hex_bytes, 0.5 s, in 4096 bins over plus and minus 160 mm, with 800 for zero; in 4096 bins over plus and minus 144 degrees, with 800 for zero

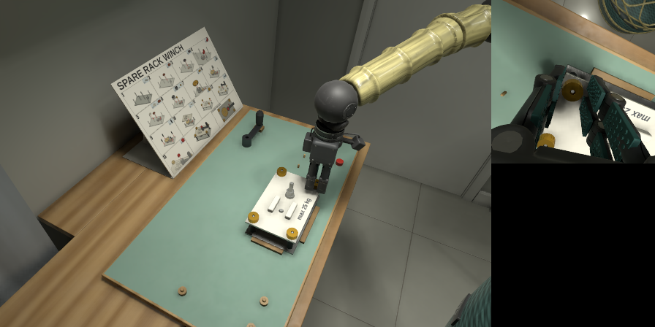R 194 610 585, 0 100 -1, -33 -1 -94, 30. Camera 701, 1 69 72, 100 -2 0

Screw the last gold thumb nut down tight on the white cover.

7FB7FD80580180172CE3F
